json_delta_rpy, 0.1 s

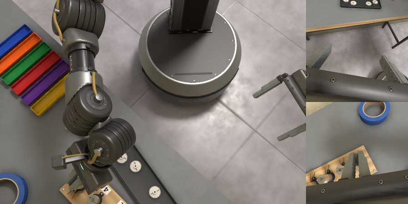R 742 -411 102, 32 -56 -77, -87 -50 0, 9. L 597 79 129, 30 -69 -66, -93 -35 -5, 110. Camera 800 -214 871, -32 0 -95, 3 100 -1

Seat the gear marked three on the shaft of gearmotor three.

{"right": {"position": {"x": -0.1, "y": -0.2, "z": -1.0}, "grip": 0.00}}
